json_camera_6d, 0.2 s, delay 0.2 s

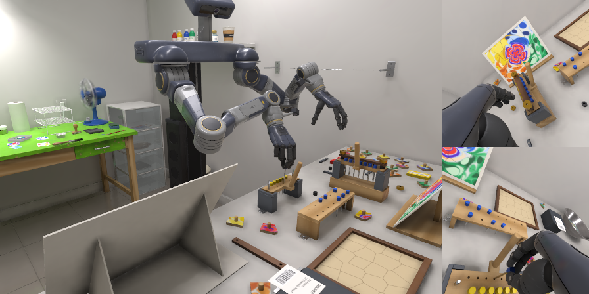R 227 62 1013, 1 96 29, 34 27 -90, 3, tips 15 38 124, 23 57 125, 6 55 125, -10 42 56, -22 42 51. L 432 -92 1170, 0 96 29, -71 -20 67, 96, tips 15 12 123, 21 -106 124, 4 -106 125, -13 -107 122, -28 -104 102. Base. Camera 509, -1 -96 -29
{"right": {"position": [0.227, 0.062, 1.013], "rotation": [0.942, -0.104, 0.319, 0.336, 0.274, -0.901], "gripper": 0.003, "thumb": [0.015, 0.038, 0.124], "index": [0.023, 0.057, 0.125], "middle": [0.006, 0.055, 0.125], "ring": [-0.010, 0.042, 0.056], "little": [-0.022, 0.042, 0.051]}, "left": {"position": [0.432, -0.092, 1.170], "rotation": [-0.701, 0.211, -0.681, -0.713, -0.201, 0.671], "gripper": 0.096, "thumb": [0.015, 0.012, 0.123], "index": [0.021, -0.106, 0.124], "middle": [0.004, -0.106, 0.125], "ring": [-0.013, -0.107, 0.122], "little": [-0.028, -0.104, 0.102]}, "base": [0.000, 0.000, 0.000]}

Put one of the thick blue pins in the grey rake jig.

{"right": {"position": [0.227, 0.066, 1.015], "rotation": [0.942, -0.105, 0.319, 0.336, 0.274, -0.901], "gripper": 0.000, "thumb": [0.015, 0.046, 0.121], "index": [0.023, 0.053, 0.123], "middle": [0.006, 0.052, 0.124], "ring": [-0.011, 0.042, 0.057], "little": [-0.021, 0.042, 0.051]}, "left": {"position": [0.432, -0.092, 1.170], "rotation": [-0.701, 0.211, -0.681, -0.713, -0.201, 0.671], "gripper": 0.096, "thumb": [0.015, 0.012, 0.123], "index": [0.021, -0.106, 0.124], "middle": [0.004, -0.106, 0.125], "ring": [-0.013, -0.107, 0.122], "little": [-0.028, -0.104, 0.102]}, "base": [0.000, 0.000, 0.000]}
